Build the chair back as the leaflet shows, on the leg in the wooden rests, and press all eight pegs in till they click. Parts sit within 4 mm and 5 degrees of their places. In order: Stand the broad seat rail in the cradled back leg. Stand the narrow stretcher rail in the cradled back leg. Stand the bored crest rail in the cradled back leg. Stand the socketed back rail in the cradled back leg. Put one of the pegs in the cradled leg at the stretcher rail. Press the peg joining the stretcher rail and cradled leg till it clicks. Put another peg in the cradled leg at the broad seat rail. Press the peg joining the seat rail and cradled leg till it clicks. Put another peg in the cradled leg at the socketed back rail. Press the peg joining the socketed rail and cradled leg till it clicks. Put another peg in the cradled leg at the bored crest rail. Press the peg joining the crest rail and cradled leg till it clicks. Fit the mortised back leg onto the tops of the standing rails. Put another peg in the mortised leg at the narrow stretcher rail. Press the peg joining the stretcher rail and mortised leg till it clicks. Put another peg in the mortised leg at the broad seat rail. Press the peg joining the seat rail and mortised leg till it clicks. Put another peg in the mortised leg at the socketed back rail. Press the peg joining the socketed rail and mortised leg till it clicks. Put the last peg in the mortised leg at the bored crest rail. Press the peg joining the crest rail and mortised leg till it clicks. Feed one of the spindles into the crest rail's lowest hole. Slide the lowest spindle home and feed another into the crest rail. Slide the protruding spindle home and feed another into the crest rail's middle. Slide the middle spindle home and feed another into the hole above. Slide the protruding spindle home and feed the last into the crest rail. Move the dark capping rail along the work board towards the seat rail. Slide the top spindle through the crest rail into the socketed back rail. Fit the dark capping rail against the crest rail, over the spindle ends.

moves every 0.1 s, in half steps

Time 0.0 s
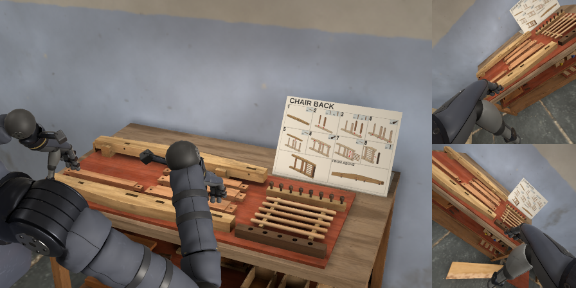C526 R488680531500600500540500592096t515488623i521606624m504606625r487607622l472604602e491680446 L394679574500600500460500408096t515512623i521394624m504394625r487393622l472396602e307656559

hold
B503500504
B512500516
B524501531
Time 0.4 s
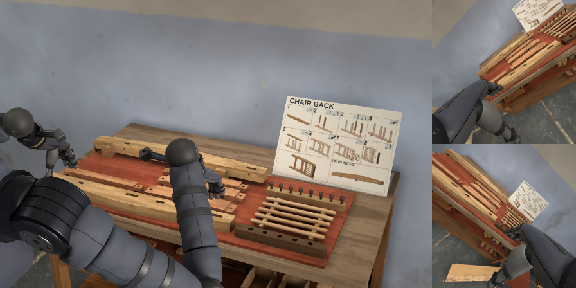C526 R486680537500600500537500593096t515488623i521606624m504606625r487607622l472604602e491680450 L391679577500600501463500407096t515512623i521394624m504394625r487393622l472396602e306656560

R499504510 L498504508 B534501546
B543502556
R497502507 B549503564
L497500502 B553503569
